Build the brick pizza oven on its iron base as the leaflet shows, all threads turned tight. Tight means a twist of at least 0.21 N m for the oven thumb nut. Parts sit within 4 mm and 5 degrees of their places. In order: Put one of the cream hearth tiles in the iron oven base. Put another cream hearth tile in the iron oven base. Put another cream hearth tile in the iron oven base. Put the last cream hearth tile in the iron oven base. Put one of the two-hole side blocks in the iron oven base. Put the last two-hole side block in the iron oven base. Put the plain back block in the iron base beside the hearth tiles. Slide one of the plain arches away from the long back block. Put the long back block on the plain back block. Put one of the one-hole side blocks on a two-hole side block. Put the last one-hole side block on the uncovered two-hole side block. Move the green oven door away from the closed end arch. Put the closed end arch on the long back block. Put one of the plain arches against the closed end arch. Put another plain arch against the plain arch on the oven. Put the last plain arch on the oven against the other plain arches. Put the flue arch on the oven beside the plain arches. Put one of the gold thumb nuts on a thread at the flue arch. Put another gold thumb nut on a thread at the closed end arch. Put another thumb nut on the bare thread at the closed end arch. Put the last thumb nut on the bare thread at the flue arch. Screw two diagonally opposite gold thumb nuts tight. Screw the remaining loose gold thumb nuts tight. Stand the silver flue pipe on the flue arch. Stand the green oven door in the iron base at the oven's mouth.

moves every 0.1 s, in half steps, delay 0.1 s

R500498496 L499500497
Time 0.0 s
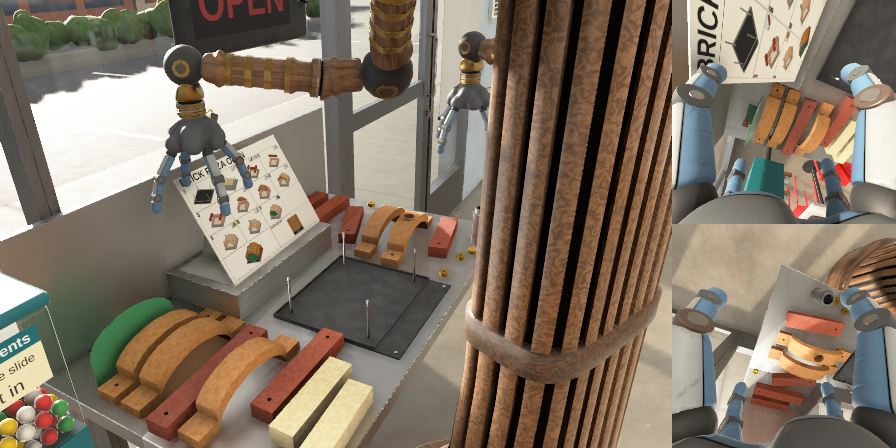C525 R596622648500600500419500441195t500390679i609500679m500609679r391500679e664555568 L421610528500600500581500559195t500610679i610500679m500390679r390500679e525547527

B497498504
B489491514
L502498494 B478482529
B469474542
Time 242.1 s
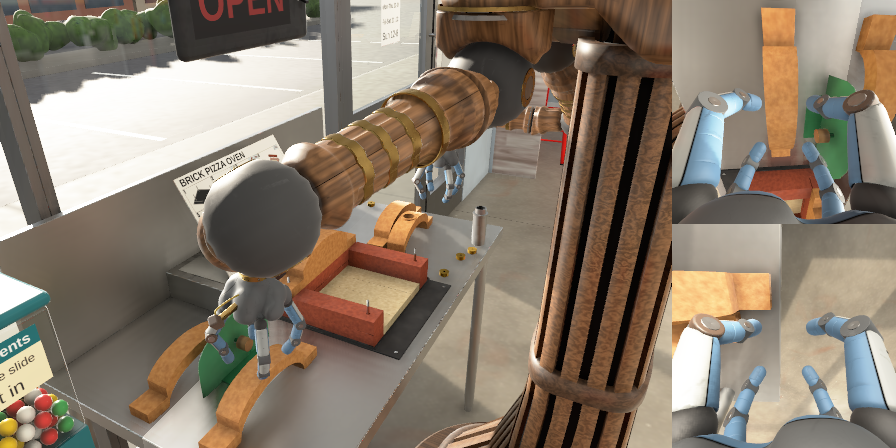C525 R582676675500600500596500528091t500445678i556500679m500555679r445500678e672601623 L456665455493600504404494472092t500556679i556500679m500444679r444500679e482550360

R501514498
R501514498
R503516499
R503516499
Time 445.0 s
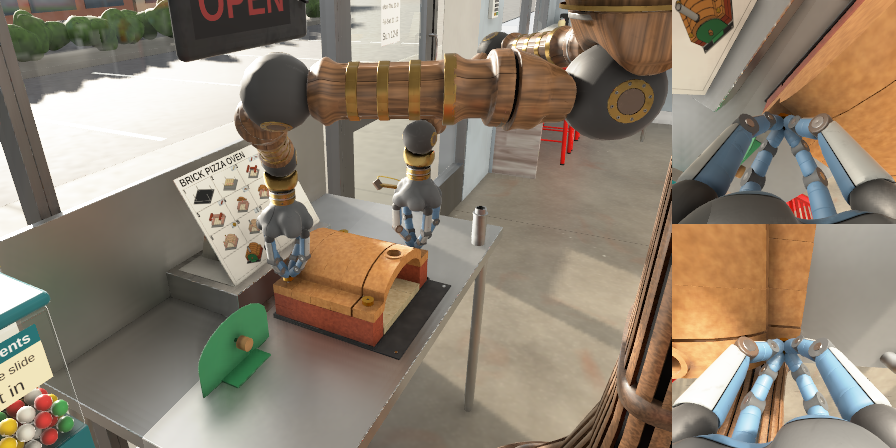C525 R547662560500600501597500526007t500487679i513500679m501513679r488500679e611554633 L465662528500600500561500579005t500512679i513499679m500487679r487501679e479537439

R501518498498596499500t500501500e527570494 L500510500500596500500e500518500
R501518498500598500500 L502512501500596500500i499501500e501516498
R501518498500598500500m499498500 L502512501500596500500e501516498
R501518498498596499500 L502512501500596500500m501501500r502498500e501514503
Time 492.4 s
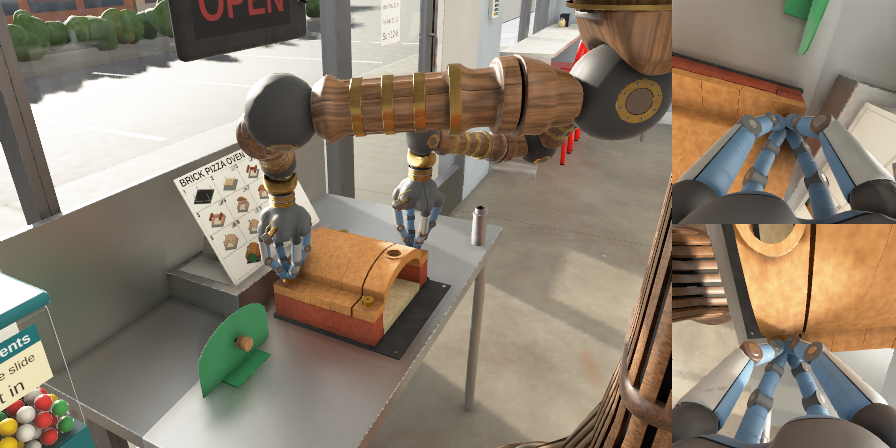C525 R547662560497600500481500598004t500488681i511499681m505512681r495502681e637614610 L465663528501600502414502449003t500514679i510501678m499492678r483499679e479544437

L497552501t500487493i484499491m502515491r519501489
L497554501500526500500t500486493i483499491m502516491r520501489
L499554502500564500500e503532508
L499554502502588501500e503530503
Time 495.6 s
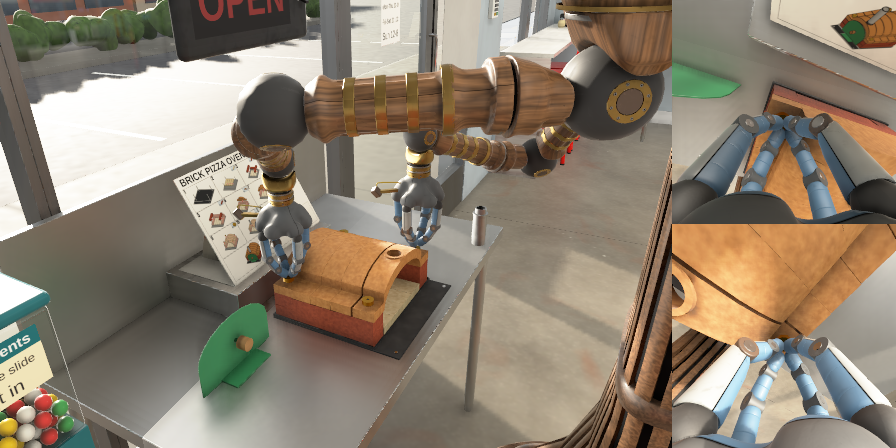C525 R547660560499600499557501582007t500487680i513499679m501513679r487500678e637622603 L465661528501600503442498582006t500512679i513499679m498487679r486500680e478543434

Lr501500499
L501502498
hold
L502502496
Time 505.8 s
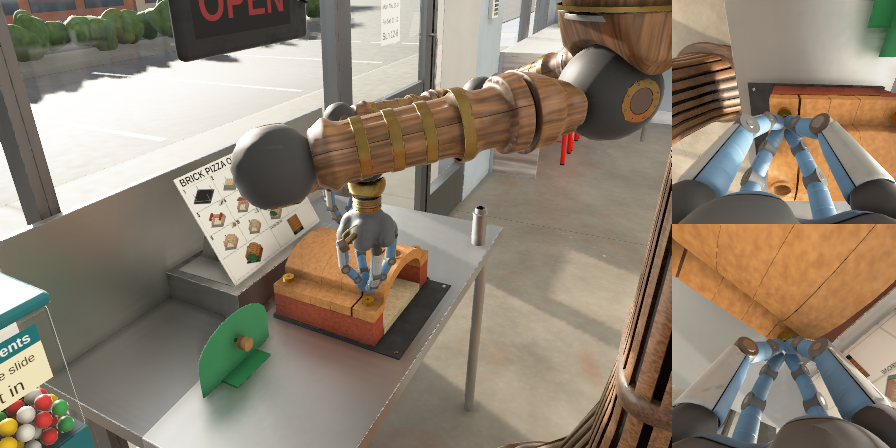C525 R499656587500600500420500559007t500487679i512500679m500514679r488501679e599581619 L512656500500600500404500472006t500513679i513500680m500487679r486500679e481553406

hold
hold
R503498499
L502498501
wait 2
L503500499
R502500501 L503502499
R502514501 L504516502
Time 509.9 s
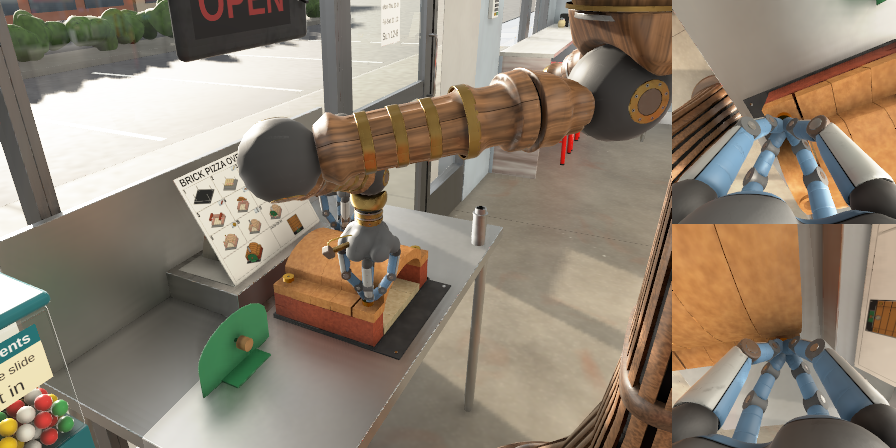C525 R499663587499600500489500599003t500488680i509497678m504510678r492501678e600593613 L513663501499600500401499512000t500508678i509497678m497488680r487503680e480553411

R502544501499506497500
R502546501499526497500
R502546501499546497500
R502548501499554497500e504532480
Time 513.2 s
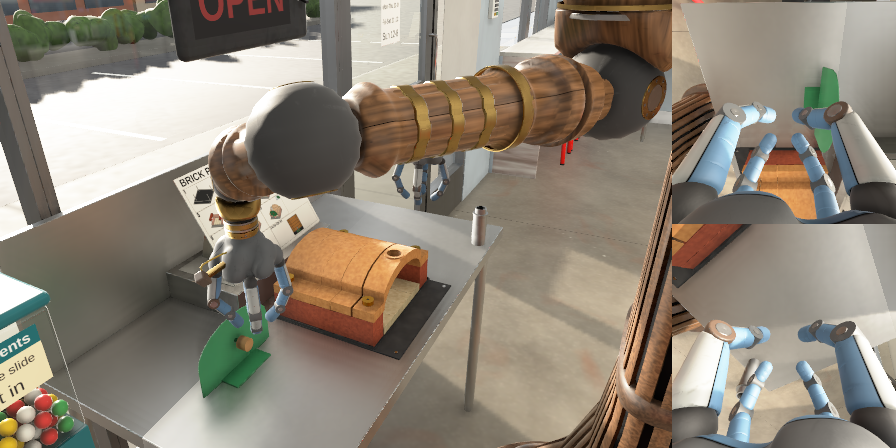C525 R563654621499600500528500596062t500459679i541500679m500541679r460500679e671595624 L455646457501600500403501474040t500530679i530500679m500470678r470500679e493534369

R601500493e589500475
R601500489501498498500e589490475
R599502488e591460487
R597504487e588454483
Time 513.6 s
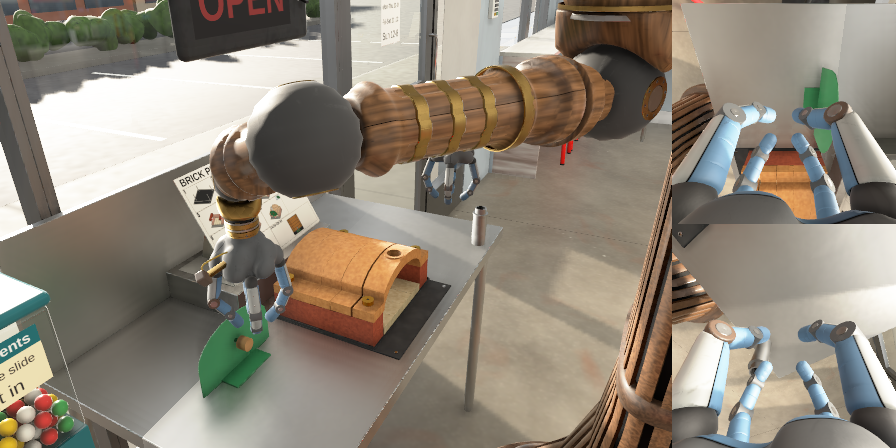C525 R586654619499600501527500596062t500459679i541500679m500541679r459500679e693591618 L456646457500600500403500474040t500530679i530500679m500470678r470500679e493534369

R592508489e579470473
R569512491e560468482
R546514494e535458500
R523508497e512470507
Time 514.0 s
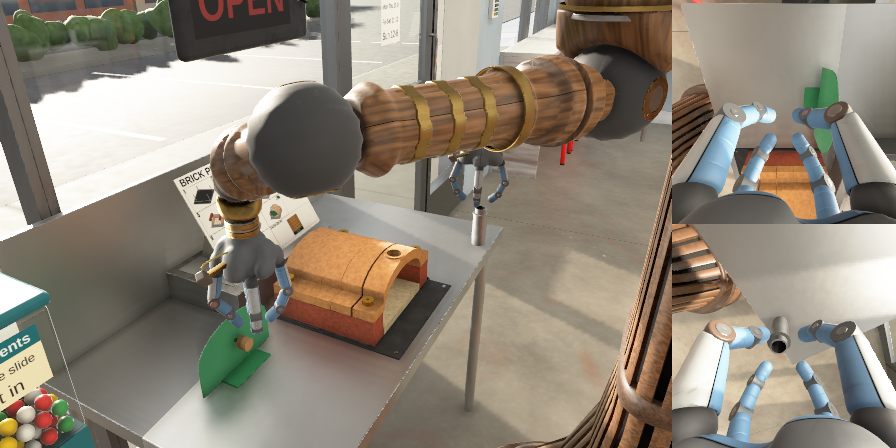C525 R602656617499600501527500596062t500459679i541500679m500541679r459500679e707586614 L456646457500600500403500474040t500530679i530500679m500470678r470500679e493534369

R507502499498498499500
hold
hold
hold
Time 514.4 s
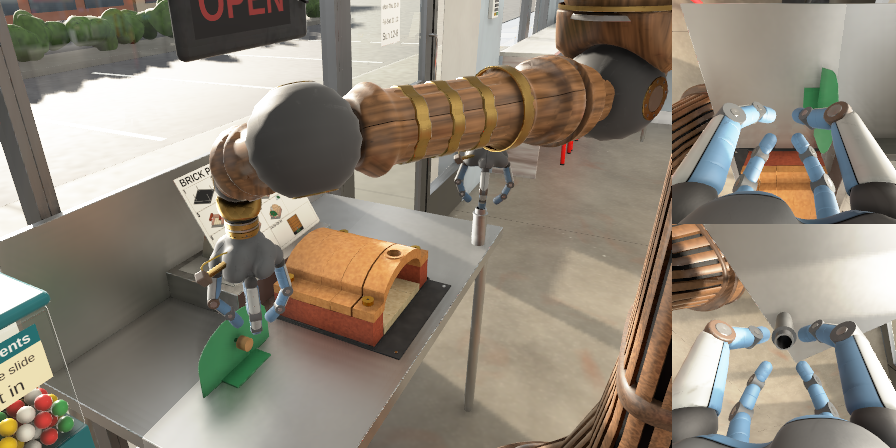C525 R605657617500600500526500597062t500459679i541500679m500541679r459500679e709582614 L455646458500600500403500474040t500530679i530500679m500470678r470500679e493534369

hold
hold
hold
hold
R501520498 L508482506
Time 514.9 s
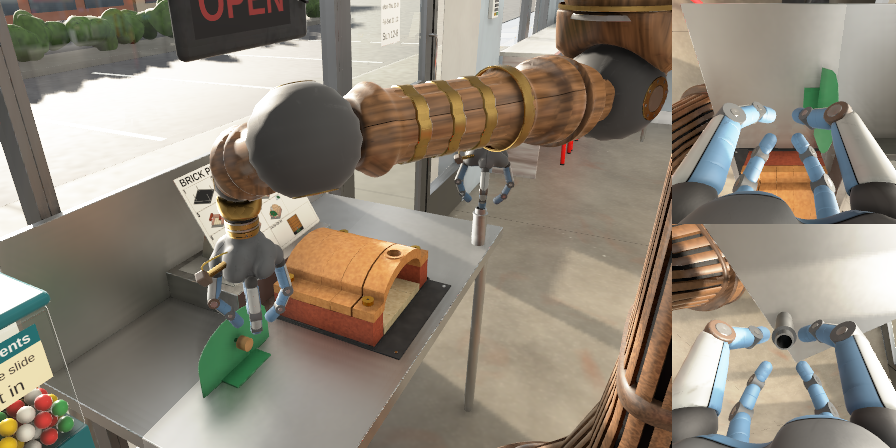C525 R605657617500600500526500597062t500459679i541500679m500541679r459500679e709582614 L456646458500600500403500474040t500530679i530500679m500470678r470500679e493534369

R501542498 L514464517503500499500t500503500i503500500m500497501r497500500
R501552498 L522460531511496494500t500509500i509500500m500491501r492500500
R503552499 L528462540521492487500t500510500i511500500m500490500r490500500e508508486
R501544498e493518495 L530468541527490483500i508500500m500492500
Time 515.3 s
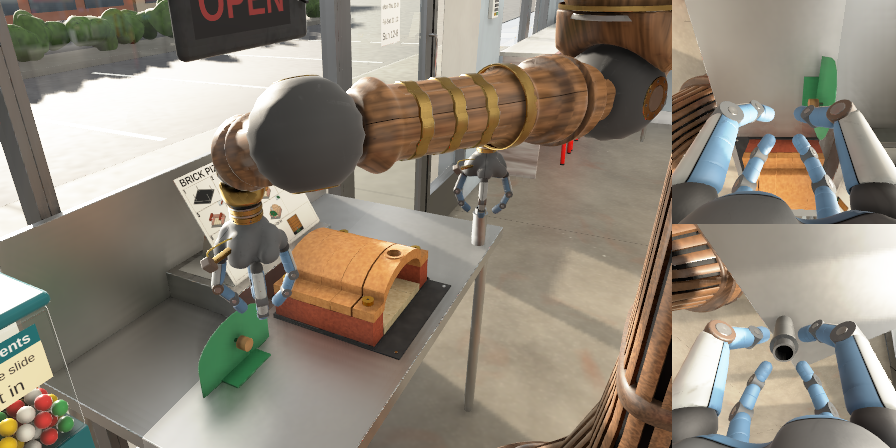C525 R604668617500600500526500597062t500459679i541500679m500541679r459500679e708587612 L460638464505600508404507472054t500537679i537500679m500463679r464500679e494533367

R501532498t500502500i498500500m500498500r502500500e493510497 L528476536528488481500
R501516498t500504500i496500500m500495500r504500500 L525482533528488480500t500501500
Rt500504500i496500500 L523484534531490478500
Rt500504500i496500500m500495500r504500500 L523484534531490478500
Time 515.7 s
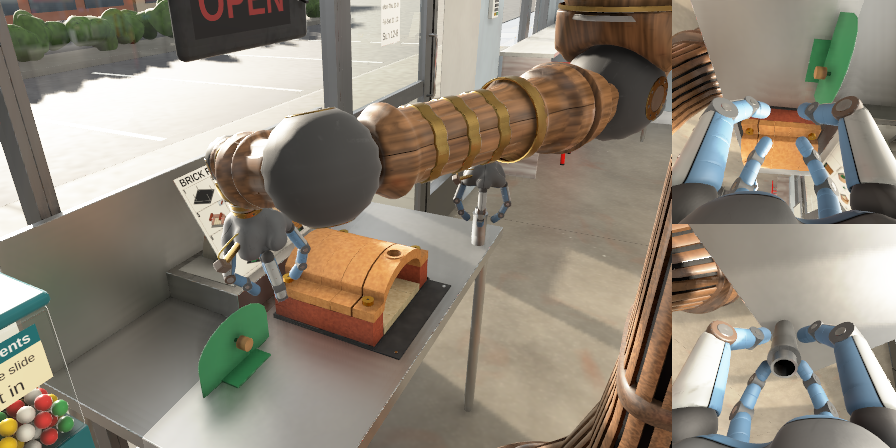C525 R604673617500600500526500597055t500463679i538500679m500537679r462500679e708588611 L466633474518594530409527468061t500540679i540500679m500459679r460500679e498542361

Rt500504500i496500500m500495500r504500500 L525486533529490478500
Rt500504500i496500500m500495500r504500500 L527486533527490477500
Rt500504500i495500500m500495500r504500500 L524486534527490477500e517560492
Rt500504500i495500500m500495500r504500500 L524486534527490477500
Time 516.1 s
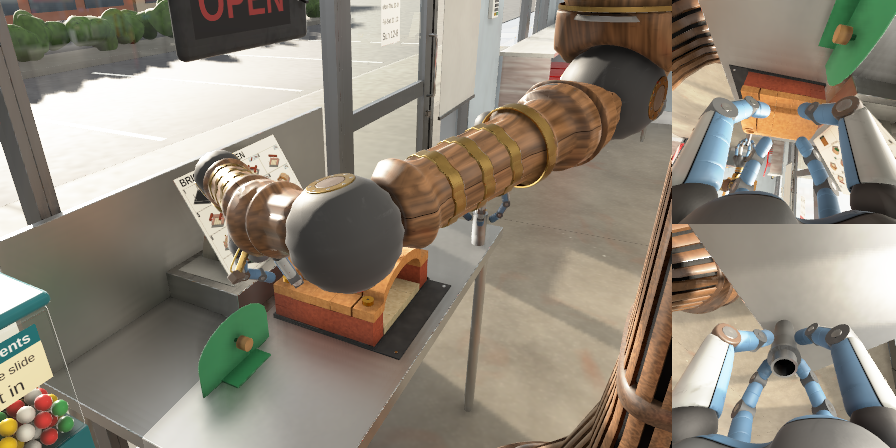C525 R604672617500600500526500597045t500468679i533500679m500532679r467500679e708588611 L472630482530581550419549469061t500540679i541500679m500459679r460500679e502556357

Rt500504500i495500500m500495500r504500500 L524488534525490476500
Rt500504500i495500500m500495500r504500500 L526490535525492476500
Rt500499500i500501500m500499500r505500500 L526490535526492474500
Ri501500499r505500500 L526490535526492474500e522572509
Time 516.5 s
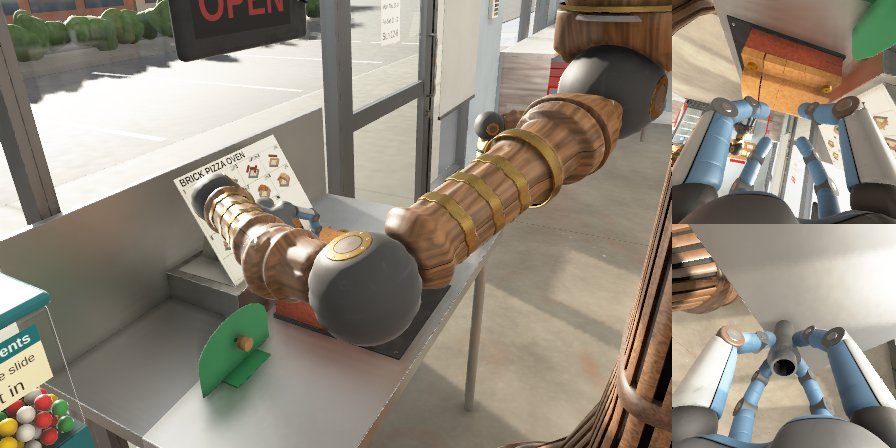C525 R604672617500600500526500597039t500470679i530500679m500529680r471500679e708588611 L476627490538566565430566474061t500540679i541500679m500459679r460500679e506567357

R501498498t500506497i491500496m500491496r507500497 L526488535526494474500e520566513
R491482492t500517493i476500489m500477488r520500489 L526488535526494474500
R477462483497500501500t500522490i469500484m500470483r527500484 L525490537526494474500
R456448470491500507500t500520490 L525490537524496473500
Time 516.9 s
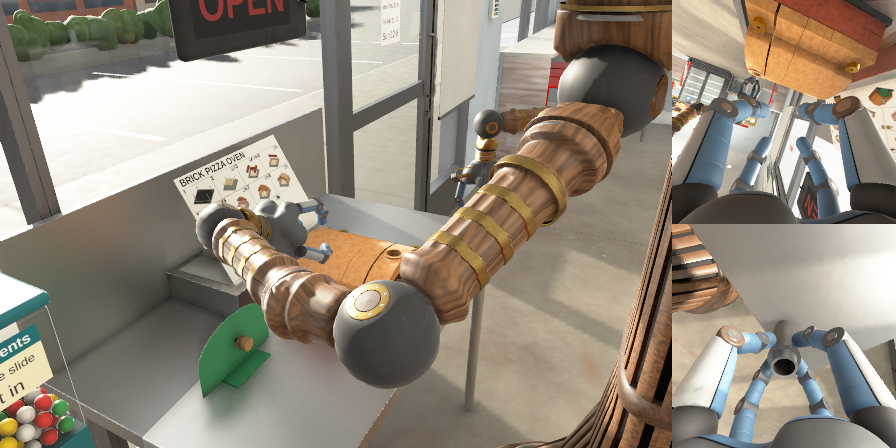C525 R603670616500600500526500597036t500472678i529500679m500527679r473500678e707588612 L482624499545543578446583486061t500540679i541500679m500459679r460500679e511583359

R440444457482500512500t500520489i469500482m500469482r528499483 L526492535524496473500e524570530
R436448455475500513500t500523487i466500480m500466479r531499480 L529492539524496473500e525568533
R436454457471500518500t500525486i463500477m500463476r534499478 L530490541524498473500e527570540
R439458459468500519500t500527484i461500475m500461474r536499476 L535488550524500473500e526568546
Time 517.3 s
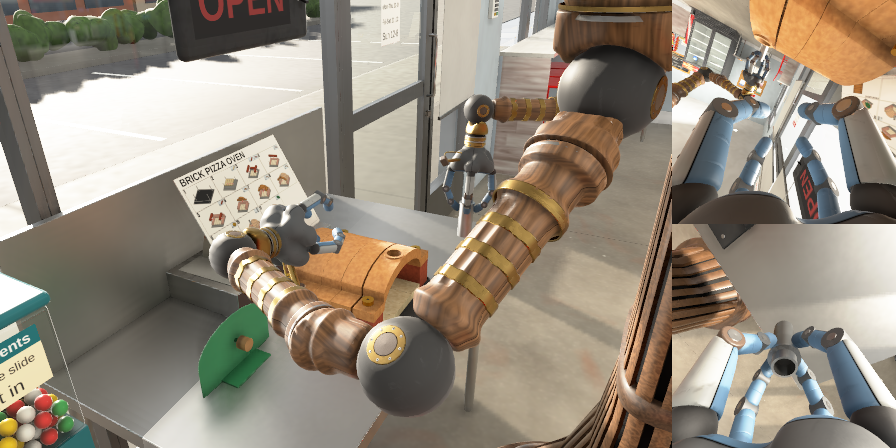C525 R589658607491598485525517595035t500472678i528500678m500526678r474501678e701591615 L488621508549518585464593501061t500540679i541500679m500459679r460500679e517599365

R443462460468500519500 L539488556521498476500e525562548
R444466463468500519500 L534490552513498486500e514540539
R445466461470500520500 L529492539e500518526
R443466460470502520500 L515496520e496506514
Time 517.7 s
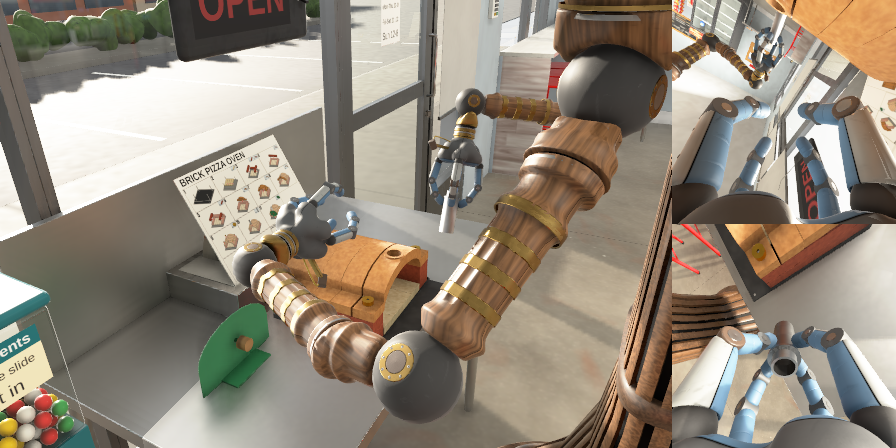C525 R576650598478590461521543588034t500472678i528500678m500526678r474501678e695597613 L495618519550500586478597513061t500540679i541500679m500459679r460500679e522611374

R441468460468502519500 Le498502506
R441468460468500519500
R441468460470500520500
R444470458470500520500 L503498499
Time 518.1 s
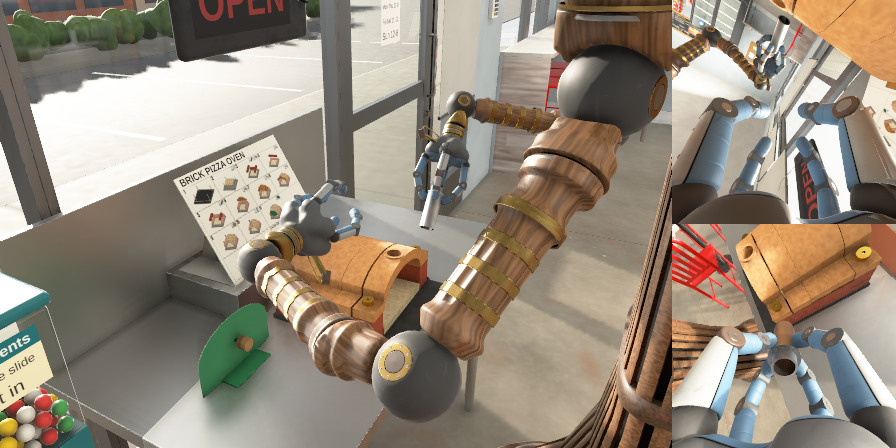C525 R560641587465572440513567573034t500472678i528500678m500526678r474501678e686608609 L496618521550500586477597513061t500540679i541500679m500459679r460500679e522612375

R444470458470500520500r535499477e459542478
R442470458468500519500e457540477
R441470460468502519500e455542474
R442470458470502520500
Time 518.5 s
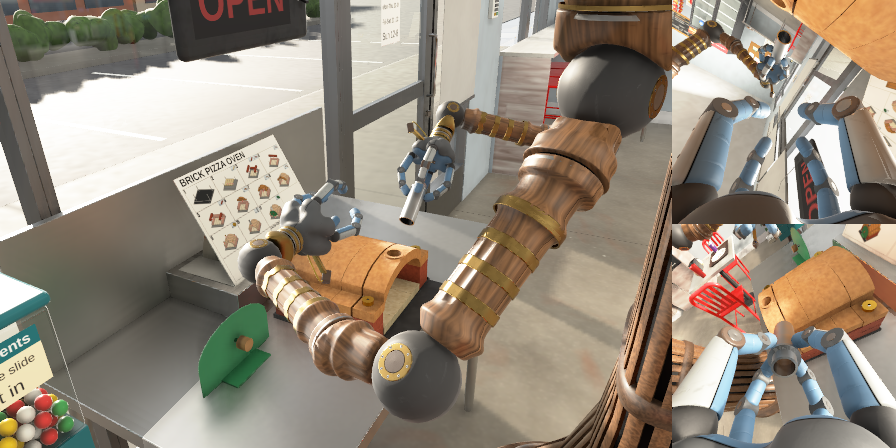C525 R548635579458553426503582557034t500472678i528500678m500526678r474501678e679615606 L496618521550500586477597513061t500540679i541500679m500459679r460500679e522612375

R442470458470500520500
R442470458468500519500
R440470457468502519500
R438470452470502520500
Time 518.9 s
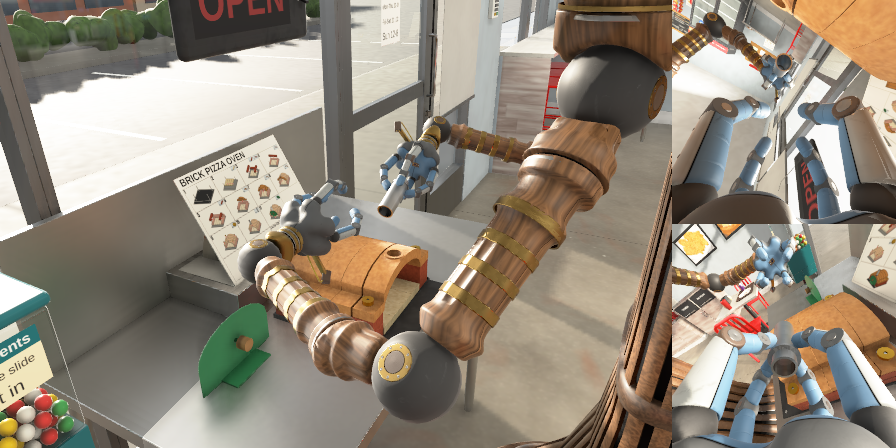C525 R533627568451524416490594533034t500472678i528500678m500526678r474501678e665627596 L496618521550500586477597513061t500540679i541500679m500459679r460500679e522612375

R434468446470500520500e440534463
R432470440474500515500e441524470
R436472442480502511500e444518474
R451480451488502508500e460512483
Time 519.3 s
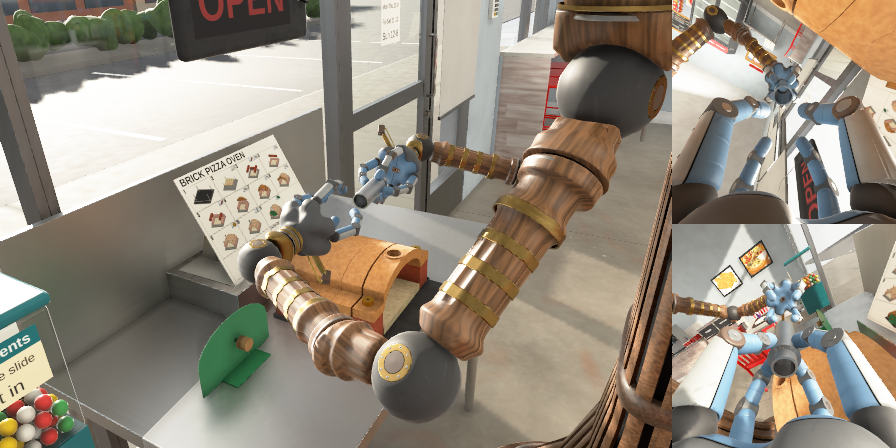C525 R519621557451504413480597516034t500472678i528500678m500526678r474501678e656632591 L496618521550500586477597513061t500540679i541500679m500459679r460500679e522612375

R469488461
R487492479
Ri461501474r534500478
hold
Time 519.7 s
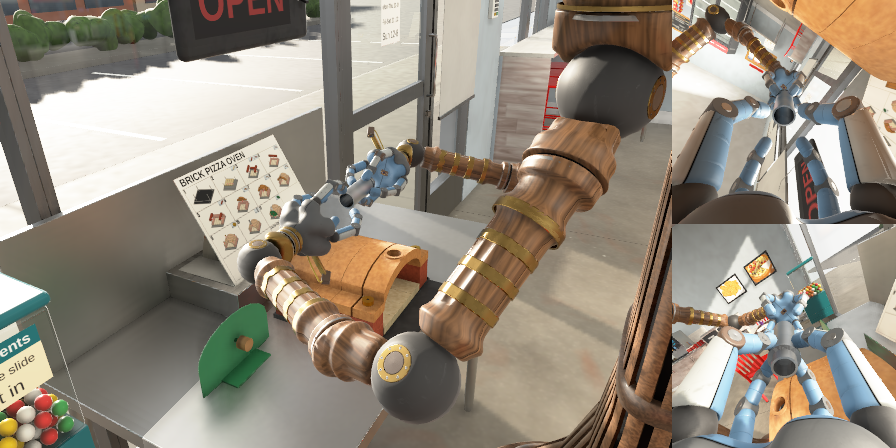C525 R513618550450500413478597513034t500472678i528500678m500526678r474501678e649633588 L496618521550500586477597513061t500540679i541500679m500459679r460500679e522612375

hold
L516502518503498499500
L530502537503496497500e507518518
L533500545503496499500e499514522
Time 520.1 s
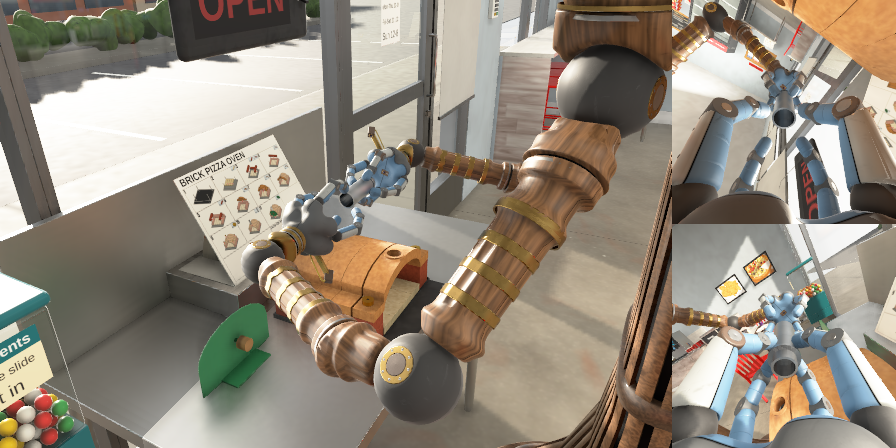C525 R513618550450500414478597513034t500473678i528501678m500527678r474501678e650633588 L499619525549499587478597514061t500540679i541500679m500459679r460500679e523614377

L526498542e494508524
L524498536e492506523
L519498528e494504519
L512498514e494504513
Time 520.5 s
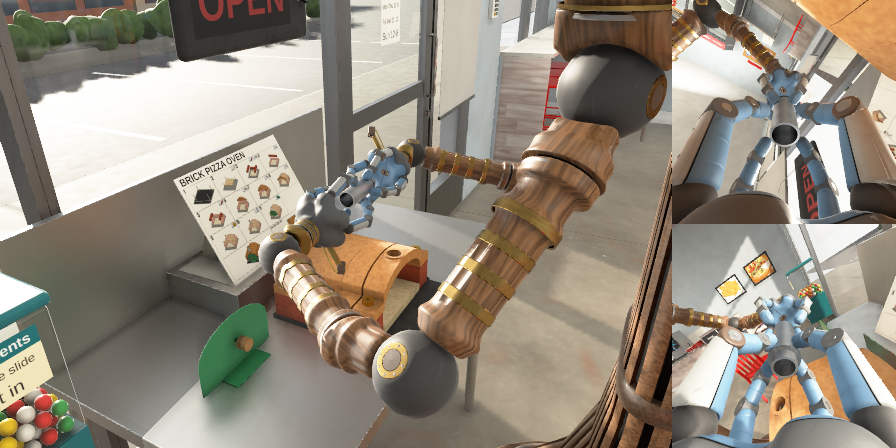C525 R513618550450500414478597513034t500473678i528501678m500527678r474501678e650633588 L504619533548498588478597514061t500540679i541500679m500459679r460500679e522616381

L506498502e498502506
Le497500503
Lt500497500i498500500m500503500r503500500
Lt500495500i495500500m500505500r506500500
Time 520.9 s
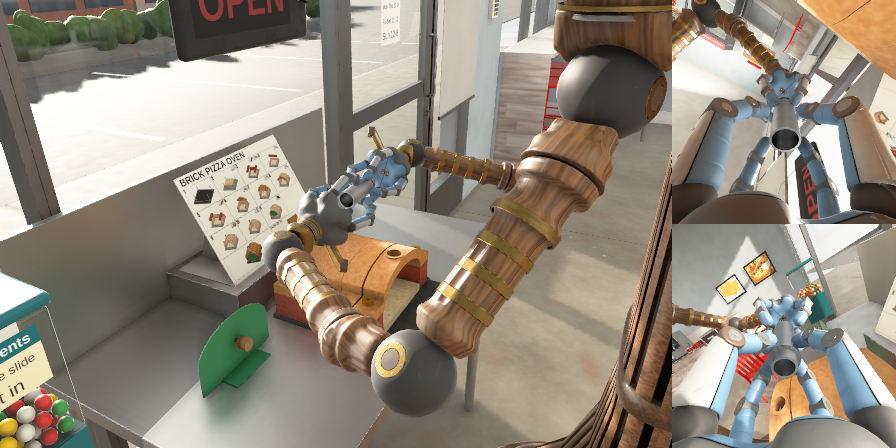C525 R513618550450500414478597513034t500473678i528501678m500527678r474501678e650633588 L504619534548498588478596514061t500540679i540500679m500459679r460500679e522616381

Lt500495500m500505500
Lt500495500i495500500m500506500r506500500
Lt500495500i495500500m500506500r506500500
Lt500495500i495500500m500506500r506500500
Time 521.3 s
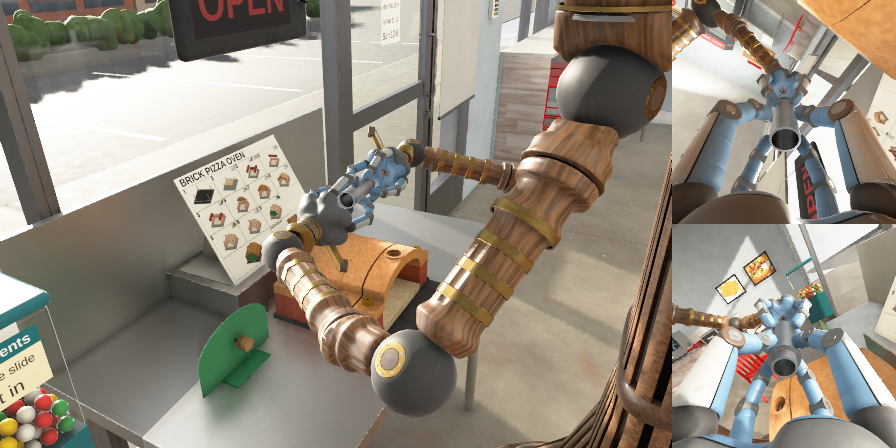C525 R513618550450500414478597513034t500473678i528501678m500527678r474501678e650633588 L504619534548498588478597514049t500534679i535500679m500466679r466500679e522616381

Lt500495500i495500500m500506500r506500500
Lt500495500i495500500m500506499r501500499
Lt500495500i495500500m500506499
Lt500501500i495500500m500501499
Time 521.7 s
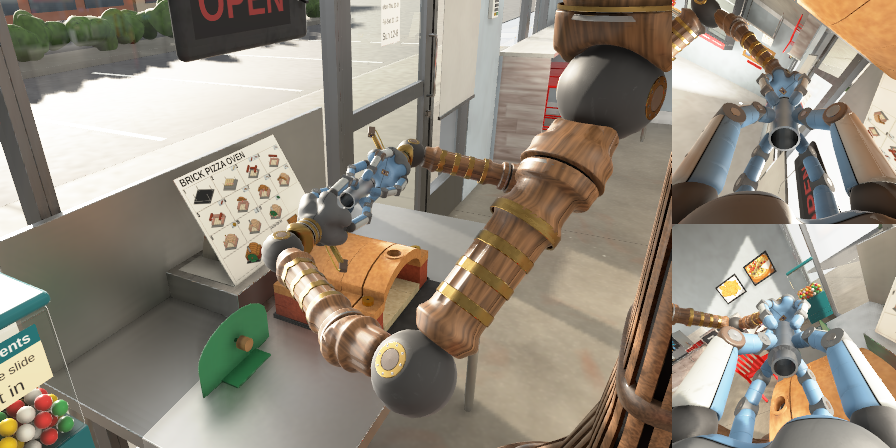C525 R513618550450500413478597513034t500473678i528501678m500527678r474501678e650633588 L504619534548498588478597514038t500529679i529500679m500471680r470500679e522616381

Lt500501499i498500500
Lt500488494i486500493m500517492r516500493
Lt500477489i472500483m500531483r530500484
Rt499527484i460501473r533500479 Lt500471484i462500474m500540474r539500475
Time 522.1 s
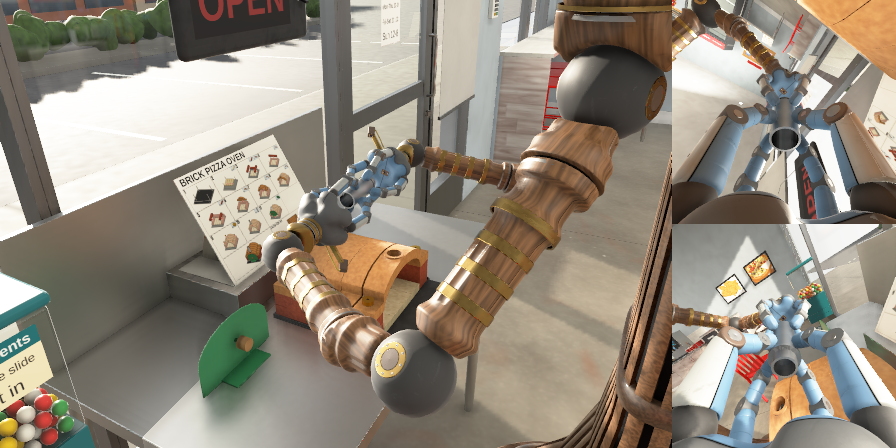C525 R513618550450500413478597513034t500473678i528501678m500527678r474501678e649633588 L504619534548498588478597514035t500527678i526500678m500472679r471500678e522616381

Li463500475r538500476
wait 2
Rt500514493i478501489m500479489r518500491 Li464501476
Rt500499500i499500500m500499500r501500500
Ri501500500m500501500r499500500
Rt500499500i501500500m500501500r499500500
Rt500499499i501500499m500501499r499500499
Rt500498499i502500499m500502499r498500499
Rt500491500i509500500m500510500r491499500
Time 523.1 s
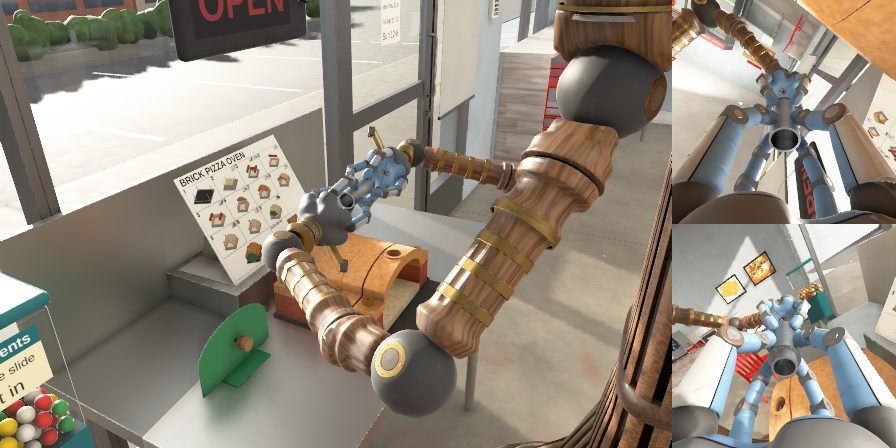C525 R513618550450500414478597513040t500470678i530500679m500530679r471501679e650633588 L504619534548498588478597514034t500526678i526500678m500473678r472500678e522616381

Rt500490501i510500500m500513500r488499500
Rm500509500r491499501
hold
hold
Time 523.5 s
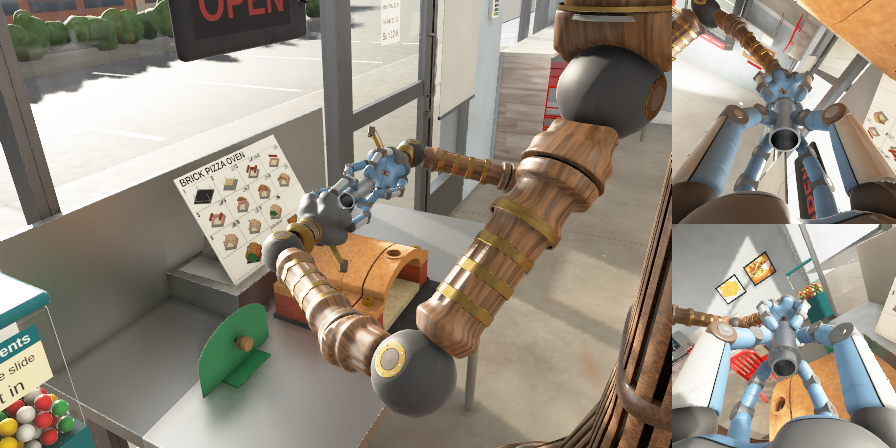C525 R513618550450500414478597513060t500460679i539500678m500540679r461500678e650633588 L504619534548499588478597514034t500526678i526500678m500473678r472500678e522616381

hold
R508500508 Li464499476
R517498527
R530498548
R541498566 L502498501
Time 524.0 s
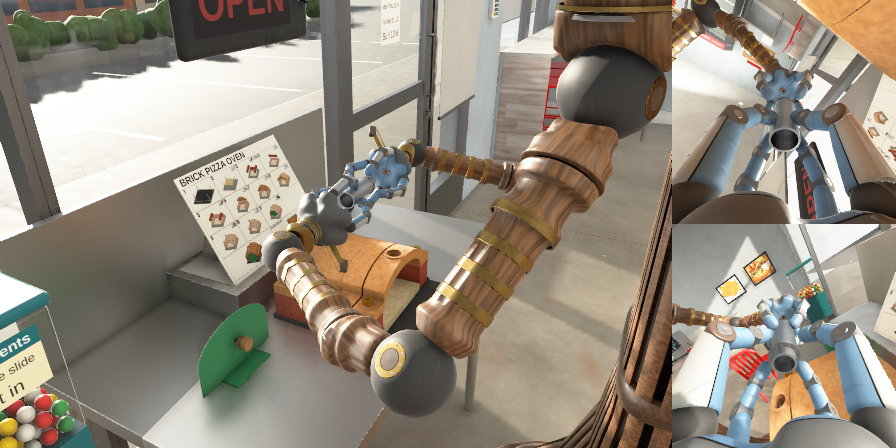C525 R515618553450500414478597513062t500460679i541500679m500541679r460500679e650633588 L504619534548499588478597514034t500526678i526500678m500473678r472500678e522616381

R553500569e530486517
R565506561
R574514545
R581518524
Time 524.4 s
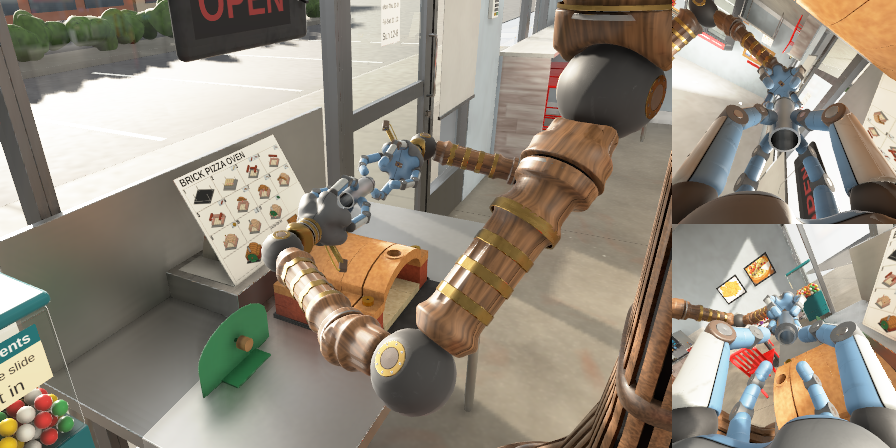C525 R526619567449500414478597513062t500460679i541500679m500541679r460500679e658632590 L504619534548499588478597514034t500526678i526500678m500473678r472500678e522616381

R574518510 L508492492497500501500
R555514504e533504484 L515484485491500505500
R534508502 L520480485483500510500
R515504500 L522484490474500515500t500473484i465499477m500540474
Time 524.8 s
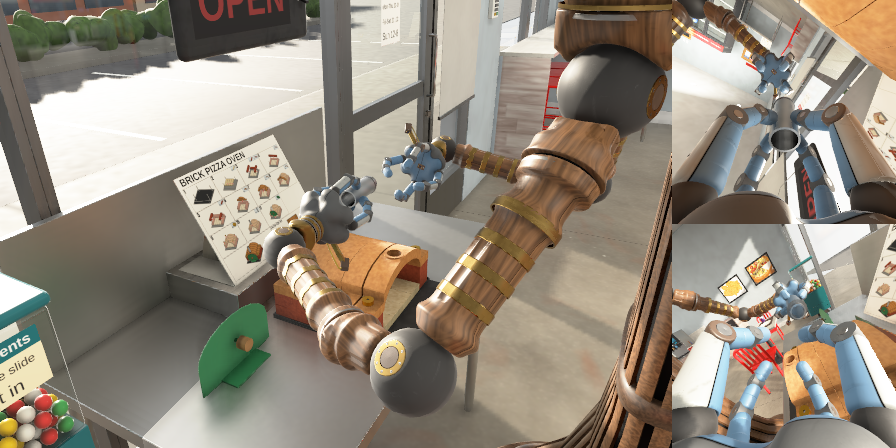C525 R541623572449499414477597513062t500460679i541500679m500541679r460500679e668635583 L506617533548502588476597511034t500526678i526500678m500473678r472500678e521613379

L522490494469500517500e428394471
R501500498 L523492497466500518500e419376481
L521490496468502519500e428384495
L523490497469502517500e443406510
